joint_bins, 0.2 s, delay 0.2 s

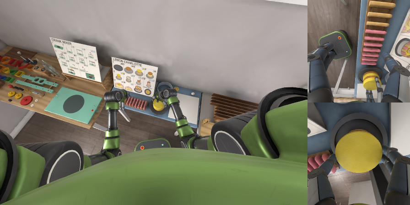R joints -9 -4 98 31 -67 127, 473 -110 76, 0 0 -100, -56 -83 0, 103, tips 0 -61 146, 12 59 147, -12 59 147. L joints -4 -6 111 15 -68 158, 485 166 143, 0 0 -100, 91 -42 0, 116, tips 0 67 145, 12 -66 146, -12 -66 146. Torso joints 770. Base. Camera 93 -8 933, 41 -6 -91, -14 -99 0

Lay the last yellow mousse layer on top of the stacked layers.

128 128 134 127 123 131 237 128 125 128 128 131 128 128 131 128 128 128 128 128 128 128 235 128 128 128 128 128 128 128 128 128 128 128 128 128
